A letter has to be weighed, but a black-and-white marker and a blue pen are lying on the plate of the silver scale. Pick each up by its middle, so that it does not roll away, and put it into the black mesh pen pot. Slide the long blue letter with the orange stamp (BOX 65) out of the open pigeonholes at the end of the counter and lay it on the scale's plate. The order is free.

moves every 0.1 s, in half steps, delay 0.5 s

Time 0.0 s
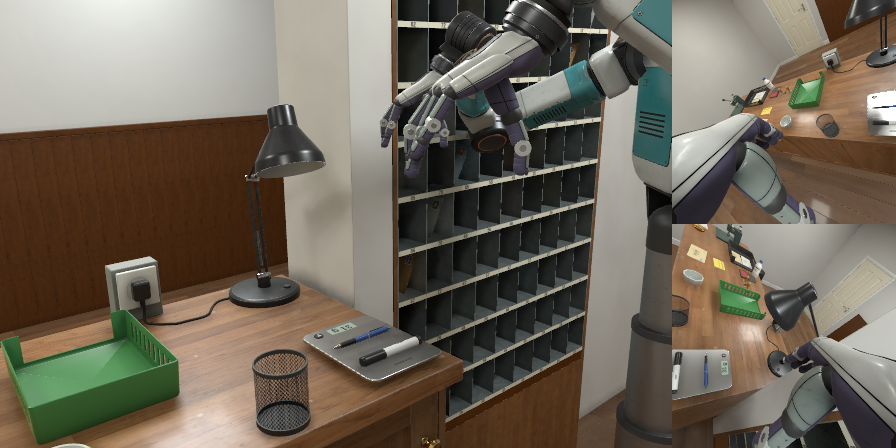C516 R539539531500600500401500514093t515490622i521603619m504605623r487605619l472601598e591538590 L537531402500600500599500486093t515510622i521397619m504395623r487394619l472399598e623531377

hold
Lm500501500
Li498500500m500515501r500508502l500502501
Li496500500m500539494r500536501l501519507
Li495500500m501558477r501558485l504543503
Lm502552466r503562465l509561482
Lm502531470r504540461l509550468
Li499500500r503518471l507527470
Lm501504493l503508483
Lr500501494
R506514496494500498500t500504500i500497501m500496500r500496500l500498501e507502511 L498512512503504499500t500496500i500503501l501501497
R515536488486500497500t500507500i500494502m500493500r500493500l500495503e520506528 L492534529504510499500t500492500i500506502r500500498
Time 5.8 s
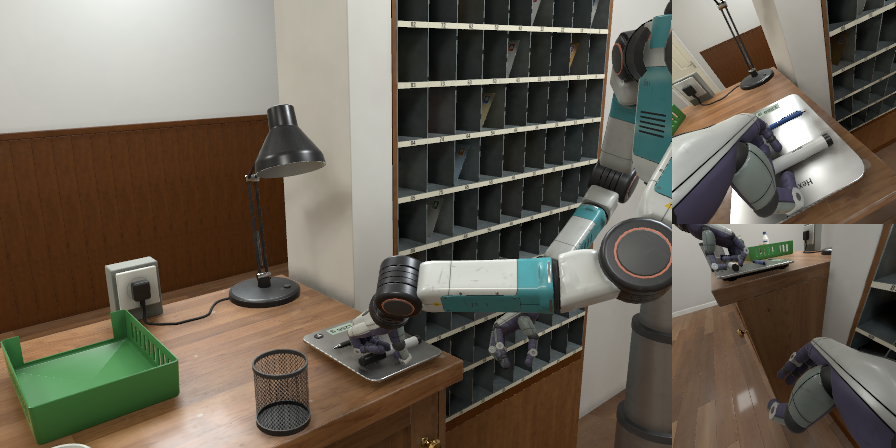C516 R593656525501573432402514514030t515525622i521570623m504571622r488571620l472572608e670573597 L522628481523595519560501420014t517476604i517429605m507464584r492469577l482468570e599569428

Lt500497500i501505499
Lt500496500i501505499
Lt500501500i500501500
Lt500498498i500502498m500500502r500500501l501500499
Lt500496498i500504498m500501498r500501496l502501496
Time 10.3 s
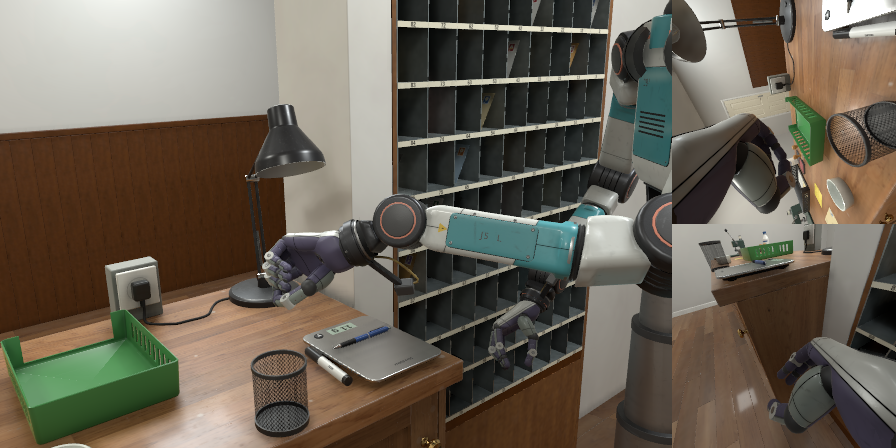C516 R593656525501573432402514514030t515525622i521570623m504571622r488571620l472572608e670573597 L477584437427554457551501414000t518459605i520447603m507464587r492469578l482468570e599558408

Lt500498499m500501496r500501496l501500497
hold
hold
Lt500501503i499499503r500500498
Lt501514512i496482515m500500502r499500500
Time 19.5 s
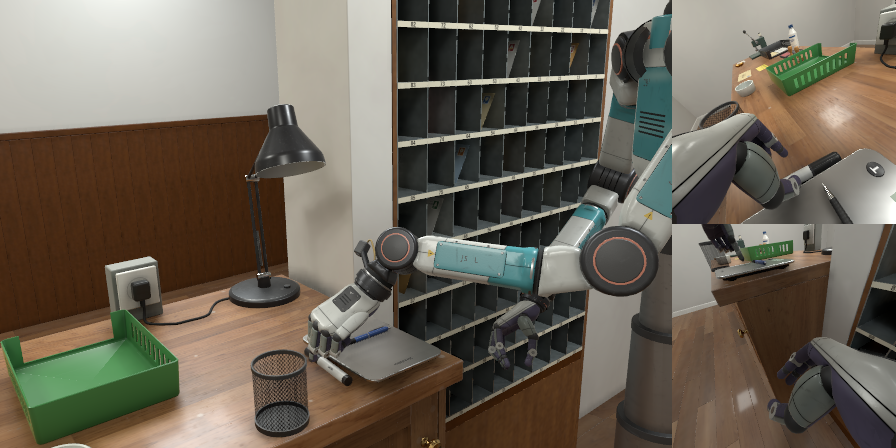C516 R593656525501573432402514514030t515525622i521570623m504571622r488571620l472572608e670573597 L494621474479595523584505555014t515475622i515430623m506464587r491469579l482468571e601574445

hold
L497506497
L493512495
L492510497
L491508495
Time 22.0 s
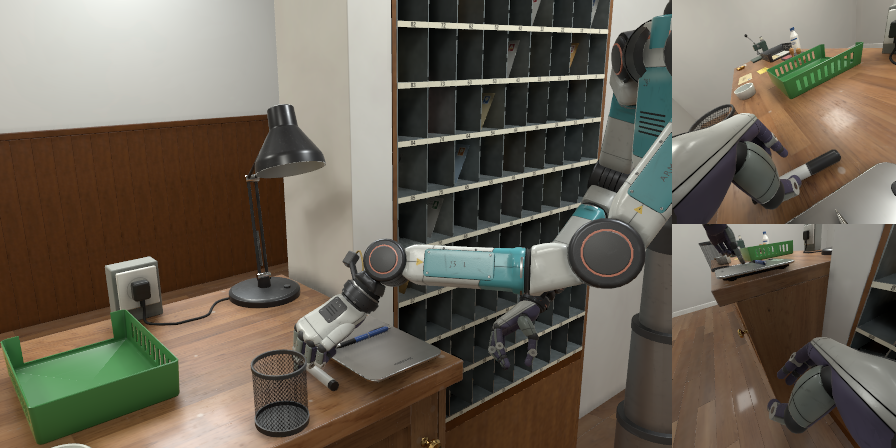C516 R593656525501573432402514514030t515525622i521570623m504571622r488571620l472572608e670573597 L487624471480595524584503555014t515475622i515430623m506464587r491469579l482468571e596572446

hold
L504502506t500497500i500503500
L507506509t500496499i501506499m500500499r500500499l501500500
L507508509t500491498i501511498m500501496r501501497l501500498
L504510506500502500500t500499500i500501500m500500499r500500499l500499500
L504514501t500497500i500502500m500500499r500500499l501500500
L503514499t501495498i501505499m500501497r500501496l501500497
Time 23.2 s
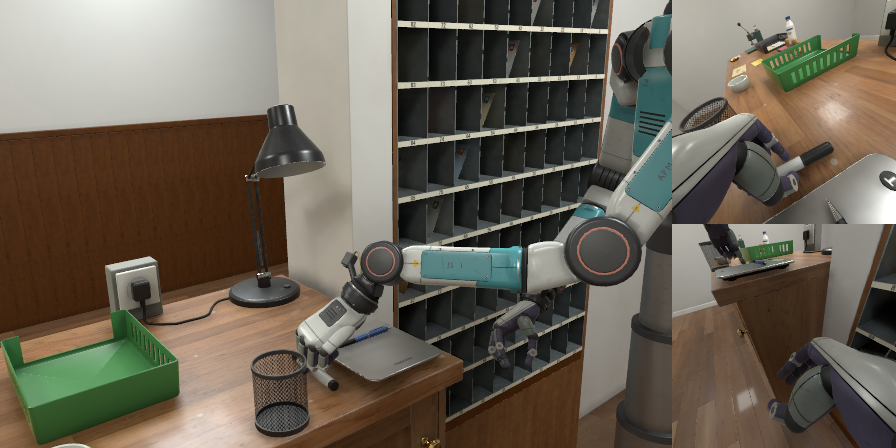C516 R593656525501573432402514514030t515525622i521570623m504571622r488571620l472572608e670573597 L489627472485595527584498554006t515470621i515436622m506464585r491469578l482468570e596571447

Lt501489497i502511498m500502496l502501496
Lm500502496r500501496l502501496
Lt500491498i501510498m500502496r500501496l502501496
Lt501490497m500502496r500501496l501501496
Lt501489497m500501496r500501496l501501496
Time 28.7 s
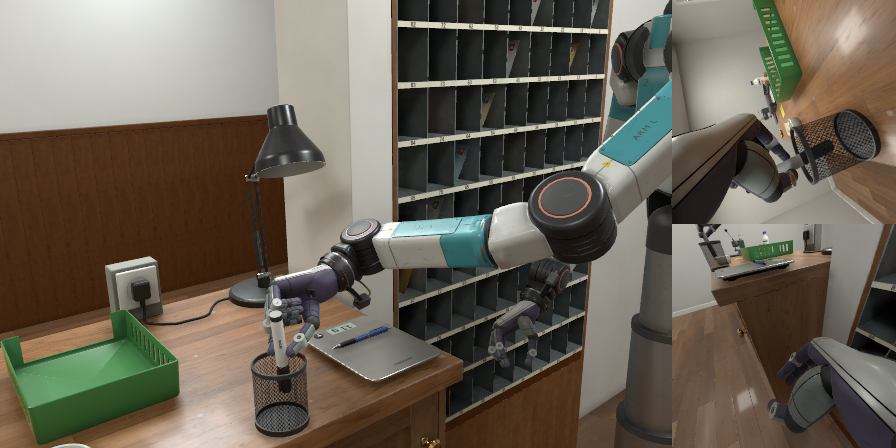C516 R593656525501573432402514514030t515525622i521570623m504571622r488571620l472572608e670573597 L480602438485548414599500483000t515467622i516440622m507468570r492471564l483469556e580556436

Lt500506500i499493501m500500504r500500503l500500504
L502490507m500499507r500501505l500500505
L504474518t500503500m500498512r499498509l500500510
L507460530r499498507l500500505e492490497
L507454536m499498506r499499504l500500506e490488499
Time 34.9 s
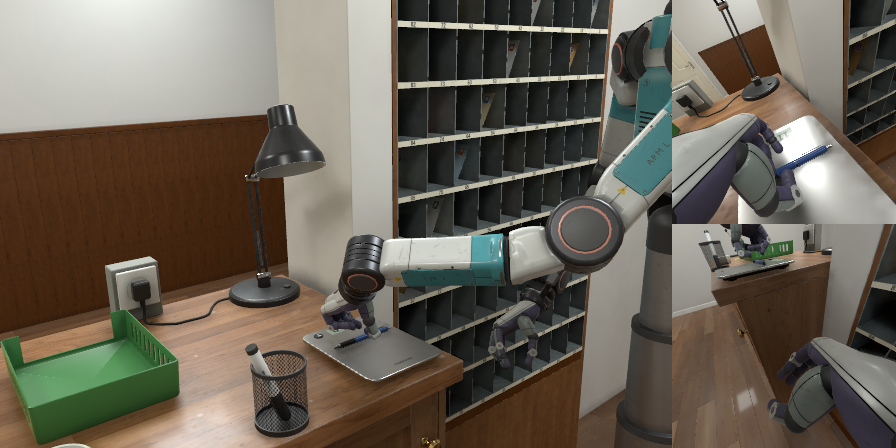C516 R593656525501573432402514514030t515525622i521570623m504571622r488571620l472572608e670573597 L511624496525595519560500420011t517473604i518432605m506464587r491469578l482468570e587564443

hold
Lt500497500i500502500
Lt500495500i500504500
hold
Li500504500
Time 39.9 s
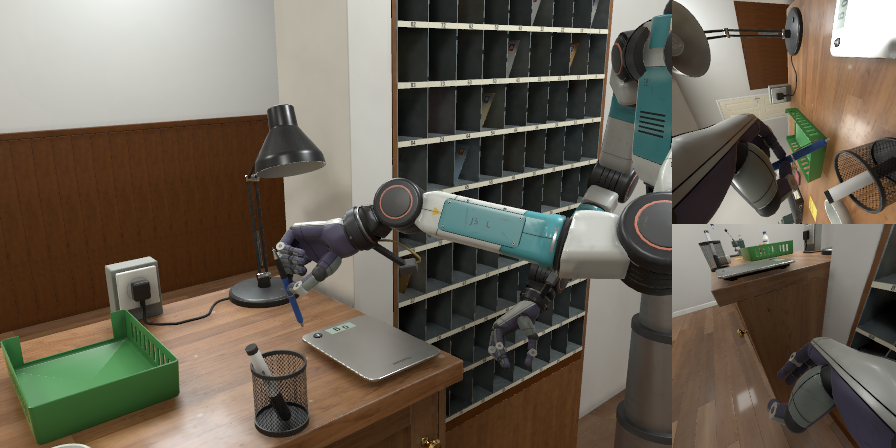C516 R593656525501573432402514514030t515525622i521570623m504571622r488571620l472572608e670573597 L479584449429557459551501414000t518463604i519444604m507467577r492470570l483469562e597558412

hold
hold
hold
L500518500
L502540501
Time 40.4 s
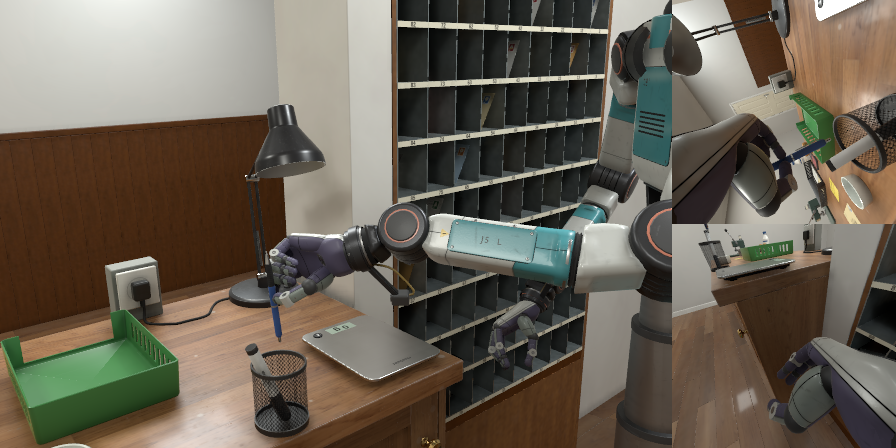C516 R593656525501573432402514514030t515525622i521570623m504571622r488571620l472572608e670573597 L476583441421541454550500414000t518463604i519444604m507467577r492470570l483469562e600560411

L502554501
L502558501
L502558501
L504554501
L502542501
L502530501i501502499m500500501r500500499
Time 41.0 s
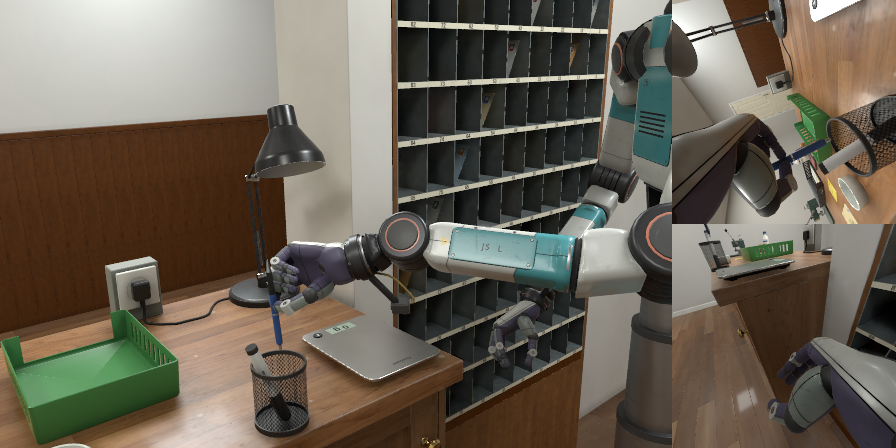C516 R593656525501573432402514514030t515525622i521570623m504571622r488571620l472572608e670573597 L476588441421541454551500414000t518463604i519444604m507467577r492470570l483469562e601562413

L500518500t500500499i500501500r500500499l500500501
L502510501t500501500i500499500m500500499r500500499l500500499
Lm500500499r500500499l500500499
L500500500t500501500i500499500r499500500l501500500
Lt500502500i500499500r500500501l500500501
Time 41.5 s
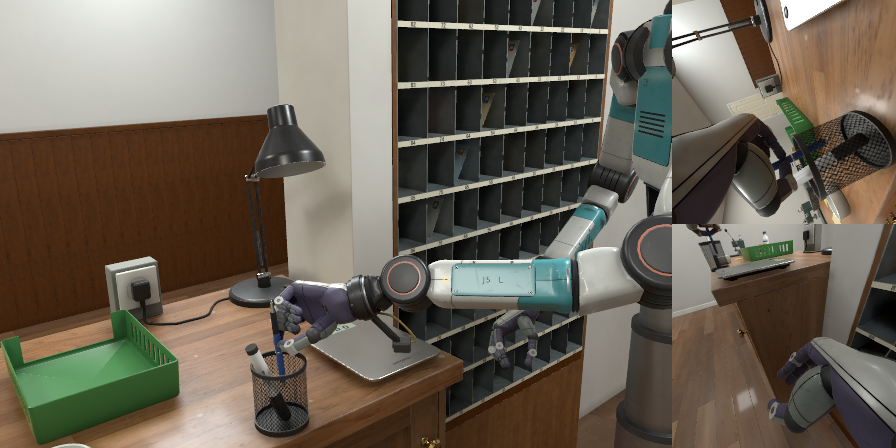C516 R593656525501573432402514514030t515525622i521570623m504571622r488571620l472572608e670573597 L476603441421541454551500414000t518463604i519444604m507467577r492470570l483469562e602566419

Lt500504501i499497501r500500501
Lt500506501i499493501m500499503r500499503l500500504
Lt500505500i499493501l500499506
Lm500499503r500500504l500499506
Lt499501499m500499503r500499503l500499505
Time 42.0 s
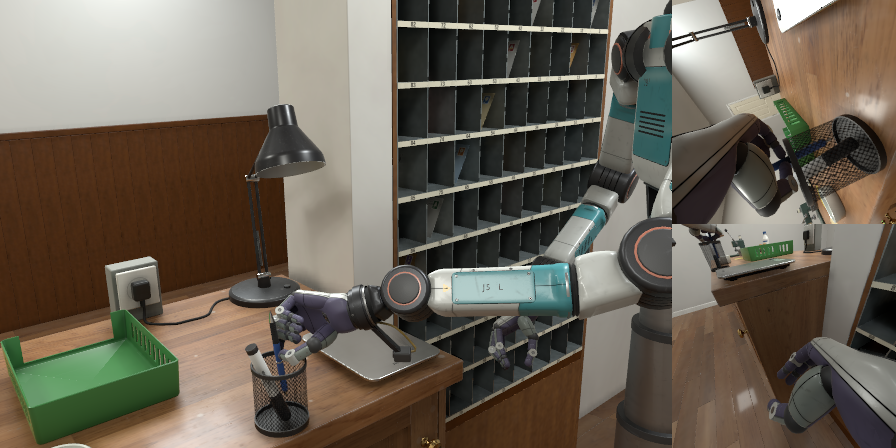C516 R593656525501573432402514514030t515525622i521570623m504571622r488571620l472572608e670573597 L476605441421541454551500414000t518464604i519442604m507467577r492470570l483469561e602567420

Lm500499503r500499503
L503498499m500499503
Lm500499503l500499502
L500498500m500499503
L507488505
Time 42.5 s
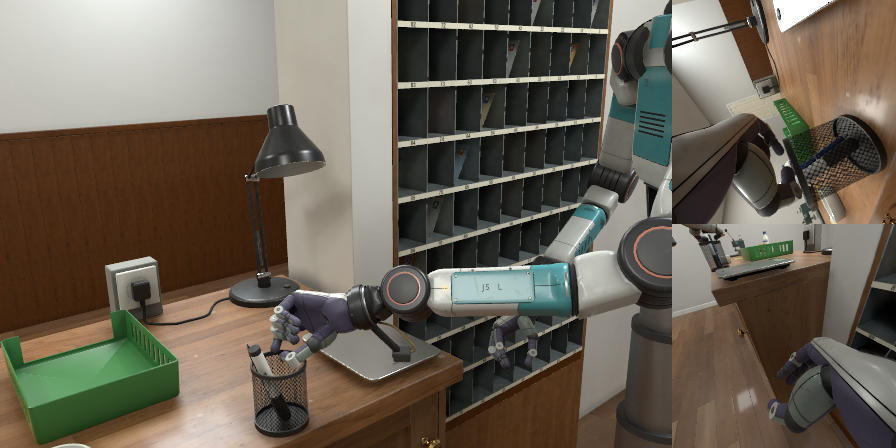C516 R593656525501573432402514514030t515525622i521570623m504571622r488571620l472572608e670573597 L476605441421541454551500414004t518470604i518436605m507466579r492469574l483469566e602567420

L521472514m500499502
L536456519m500499502
L543444523
L544440526
L542440525
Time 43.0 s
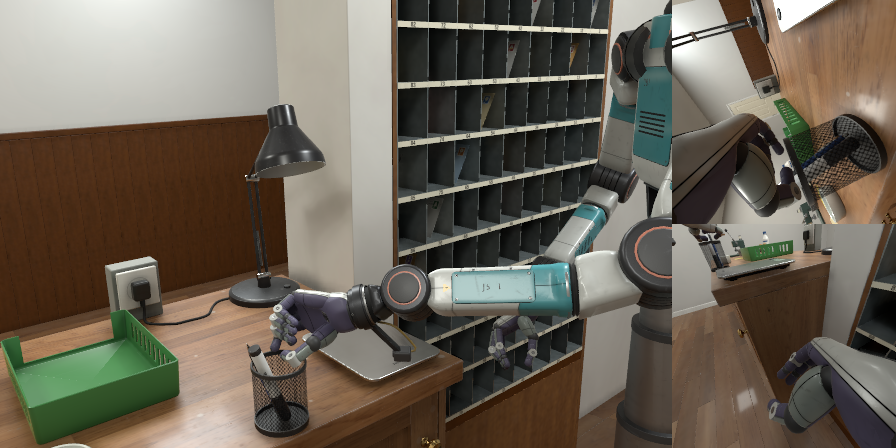C516 R593656525501573432402514514030t515525622i521570623m504571622r488571620l472572608e670573597 L476605441421541454551500414006t517470604i518434605m507464584r492468578l482468570e602567420

L535446521e520504490
L526458515e513504494
L516476510e506502496
L506490502e503500499
hold
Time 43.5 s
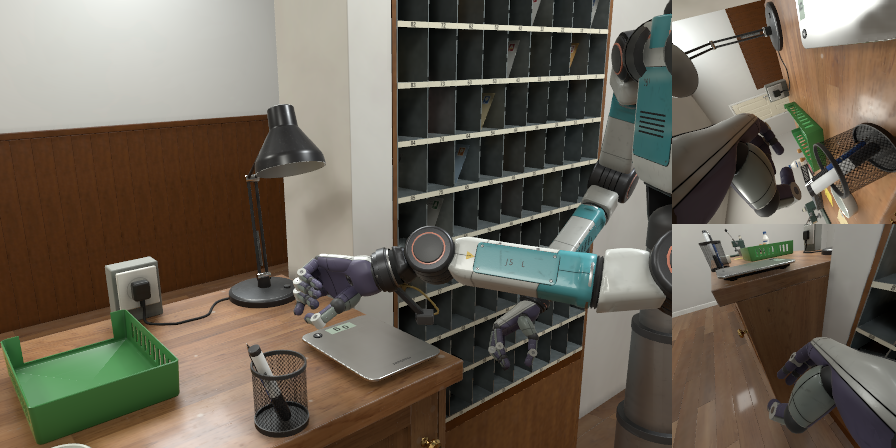C516 R593656525501573432402514514030t515525622i521570623m504571622r488571620l472572608e670573597 L486591447421541454551500414007t517470604i518434605m507463587r492468578l482468570e609569415

hold
hold
hold
hold
Lt501502504i499496505m499499504r499500501
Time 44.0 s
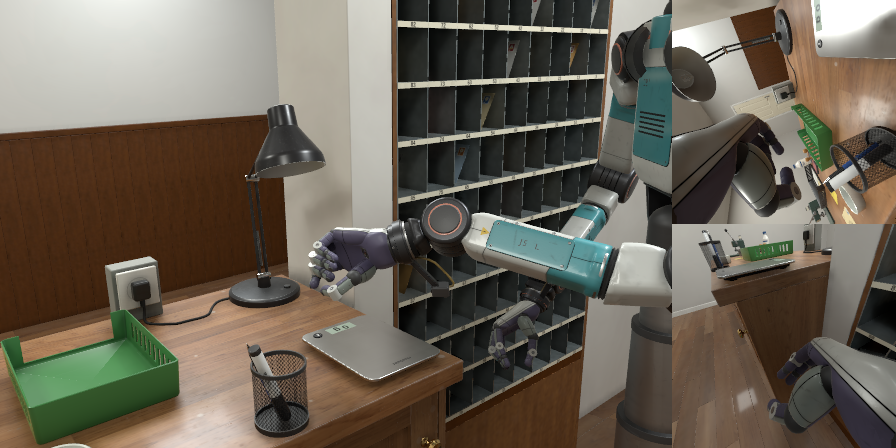C516 R593656525501573432402514514030t515525622i521570623m504571622r488571620l472572608e670573597 L491584449421541454551500414007t517470604i518434605m507463587r492468578l482468570e612569413

Lt501512512i498484513m498491518r499498514l500499506
Lt501526517i500471514m497465533r497480534l497490522
Lt498532514i502471509m499443532r495448542l491463534
Lt500527507i502482502m501449520r496434528l491439524
Lt499516502m499462505r499447510l491442508
Lt500508500i502495499m499481499r501475499l497467496
Lt497504500m499489499r501488497l500486494
L503498503500502500500t498499500i501499500m499501500r500496498l501499500
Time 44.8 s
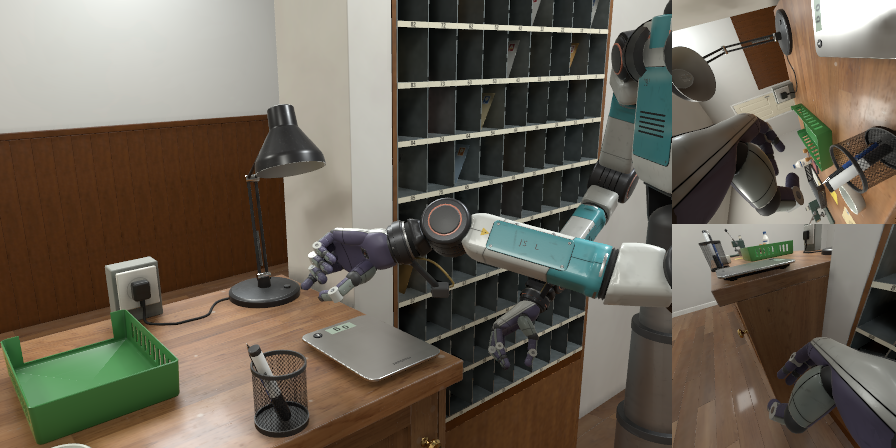C516 R593656525501573432402514514030t515525622i521570623m504571622r488571620l472572608e670573597 L491584449421541454551500414020t518477611i517424615m504460597r491468586l482467573e612569413

L518500521501508504500t498495500i501503501m500508500r500501498l500503502
L535502540501514509500t499491500i500507502m500512500r500507499l500506503
L551502560502520511500t500489500i500509503m500511500r500510500l500506503
L560500571504526514500t500490500i500508502m500510500r500511500l501506503
L564502577504528514500t500490500i500508502m500510500r500511500l500507503
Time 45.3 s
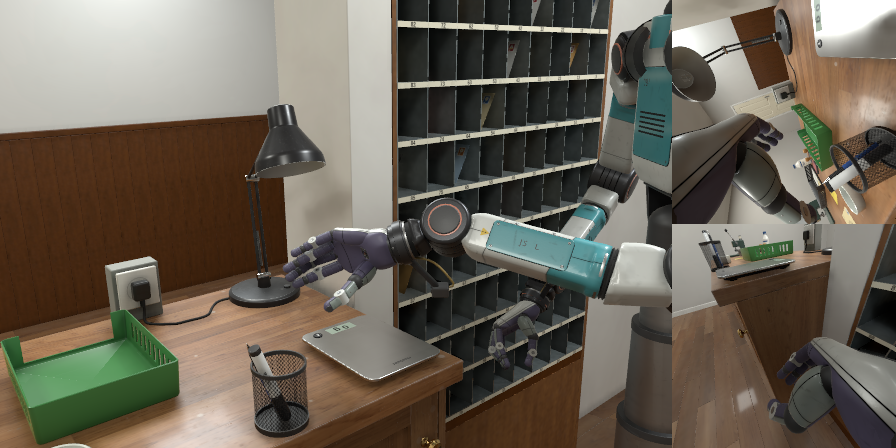C516 R593656525501573432402514514030t515525622i521570623m504571622r488571620l472572608e670573597 L491584449421541454551500414093t517509622i521397619m504397623r488399621l472402600e612569413

L564502577504530514500t500490499i500508501m500505499r500511500l500508503
L562500578504530514500t500491500i500509501m500505500r500505500l500504501
L560498578504530512500m500503500r500505500l500504501
L559496580502530511500t500501500i500505500
L559496580502530511500t500501500
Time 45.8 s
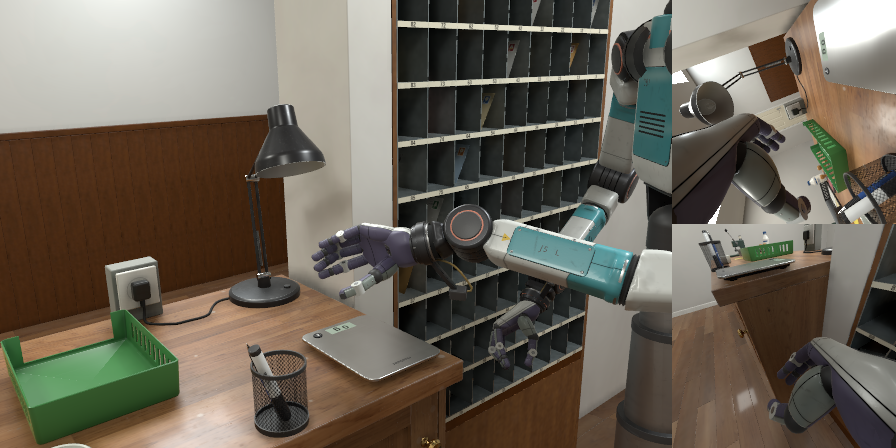C516 R593656525501573432402514514030t515525622i521570623m504571622r488571620l472572608e670573597 L500584460414536465539505408078t515500622i521405621m504409623r488404619l472407603e620572412

L559494580503530510500t500499500
L559492580503532510500t500500499m500501500
L555492578503532510500t500494499i500503500m500502500
L555492578501530509500t500499500i500501500m500501500l500499500
L557490581501530509500t500496500i500502500m500501500l501500500
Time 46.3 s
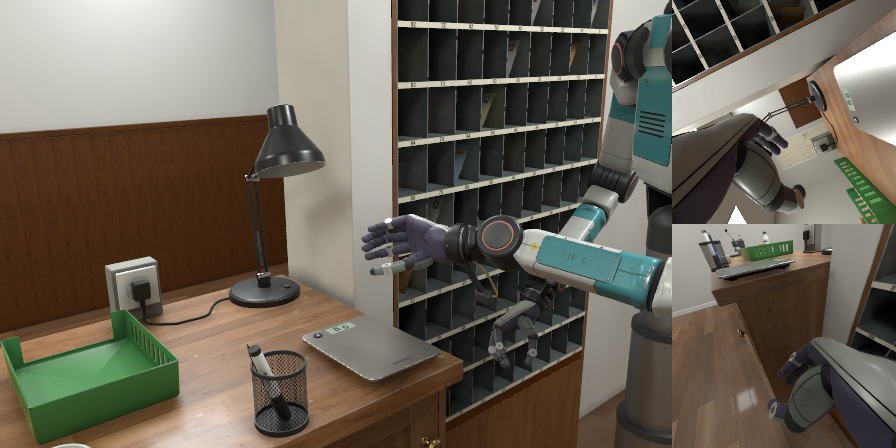C516 R593656525501573432402514514030t515525622i521570623m504571622r488571620l472572608e670573597 L516584482404525492511511401055t515487622i521416623m504418623r488416619l472416606e627573410

L557490581501530509500t500501500i500498500m500499500
L555488580502530507500
L555486580502530507500
L555486578500530506500
L555486578500528506500
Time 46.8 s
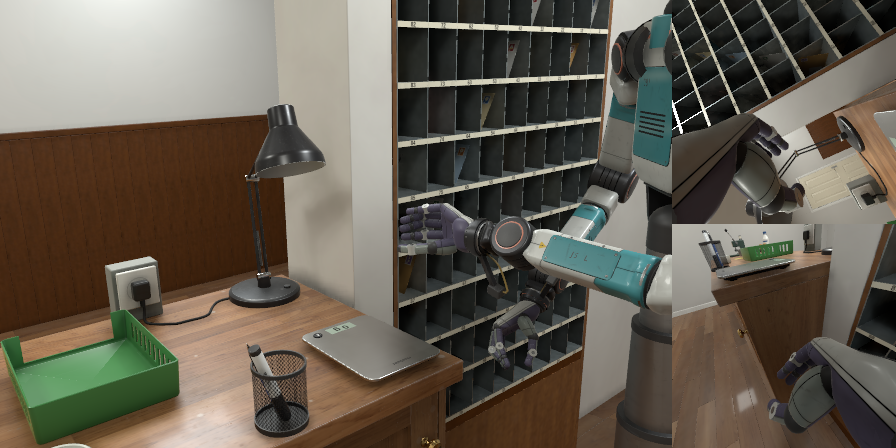C516 R593656525501573432402514514030t515525622i521570623m504571622r488571620l472572608e670573597 L533582505403515520482513403051t515486622i521420623m504419623r488418619l472417606e625572410

L557484579501528504500
L557484579501528504500
L557484579500526506500
L557484579500526506500
L559482580501524504500
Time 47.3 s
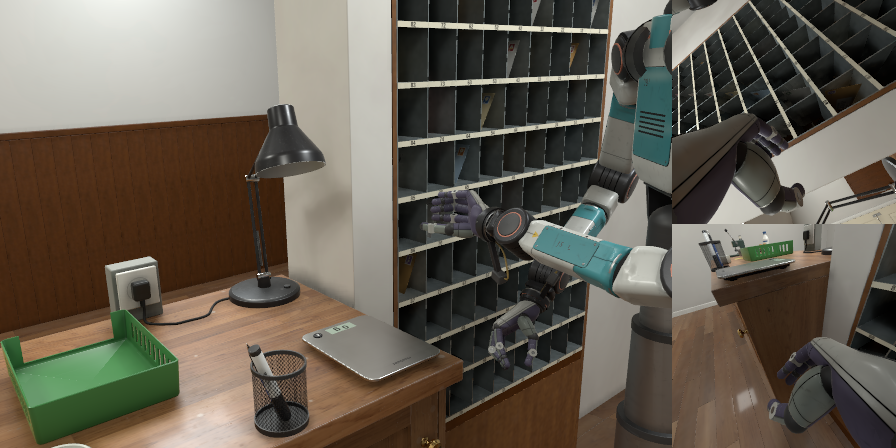C516 R593656525501573432402514514030t515525622i521570623m504571622r488571620l472572608e670573597 L548578528412508546455512411052t515486622i521419623m504419623r488418619l473417606e614570413

L560482578499522504500
L561482576498522506500
L561480576498522506500
L563482575499520504500
L564482573499518504500
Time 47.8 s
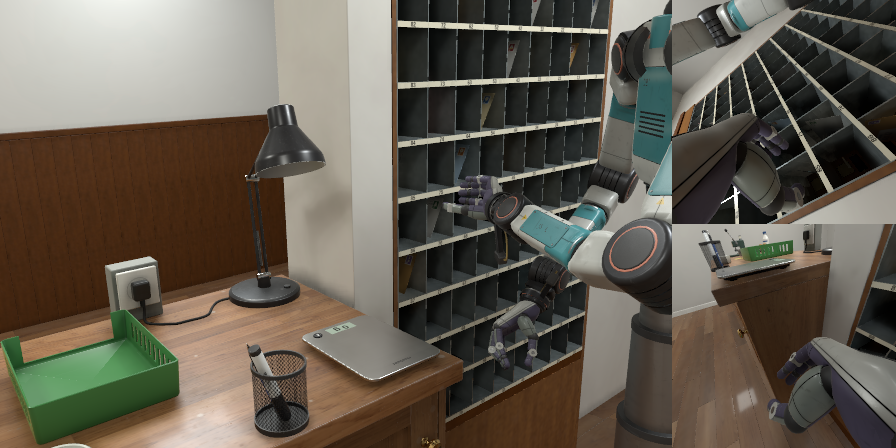C516 R593656525501573432402514514030t515525622i521570623m504571622r488571620l472572608e670573597 L565574551425503567434509426052t515486622i521419623m504419623r488418619l473417606e601568423

L563482568496516505500
L555484561496514505500
L541488546499510504500
L530492529499506502500
L516494514
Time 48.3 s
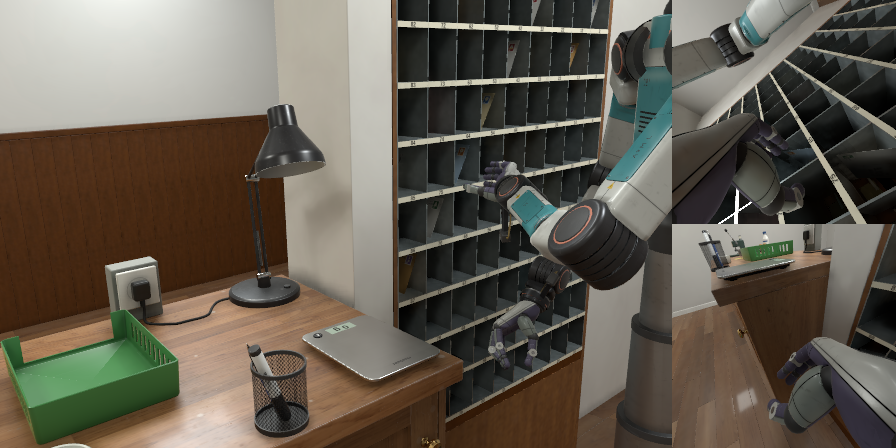C516 R593656525501573432402514514030t515525622i521570623m504571622r488571620l472572608e670573597 L584569575442500581419504442052t515486622i521419623m504419623r488418619l473417606e590566441

hold
hold
hold
L493500525500498500500
L485498550500494500500
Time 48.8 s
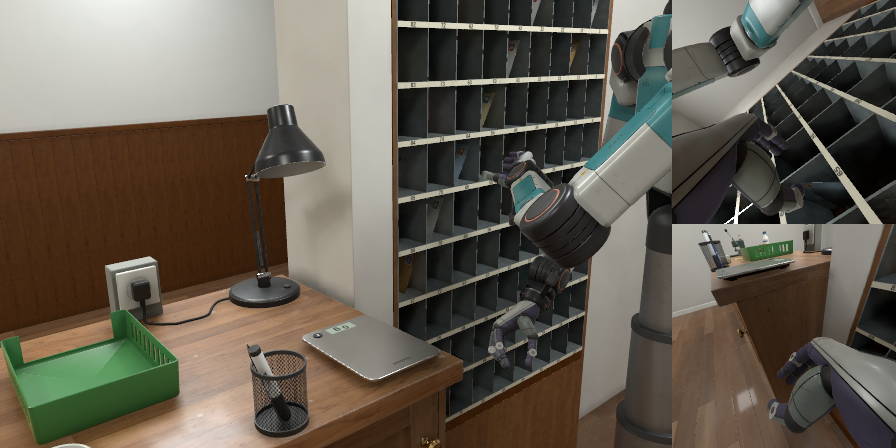C516 R593656525501573432402514514030t515525622i521570623m504571622r488571620l472572608e670573597 L597565590451499587413500451052t515486622i521419623m504419623r488418619l473417606e585563456

L480498563500492500500
L478498562498492499500
L476498557500494500500
L473498552
L471500547
